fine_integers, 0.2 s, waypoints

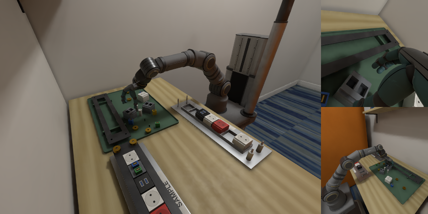R 630 -46 80, 16 6 -99, 39 -92 0, 63, tips 13 1 104, 18 77 105, 4 77 105. Base. Camera 790 554 453, -40 -73 -55, -87 50 -3
62966,-4636,7990,-30402,-6108,-2625,6332,1262,121,10434,1796,7744,10524,395,7683,10472,0,0,0

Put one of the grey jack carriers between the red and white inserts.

63377,-4400,5256,-30396,-6116,-2627,6351,1251,111,10415,1789,7754,10479,396,7702,10474,9,1,-1
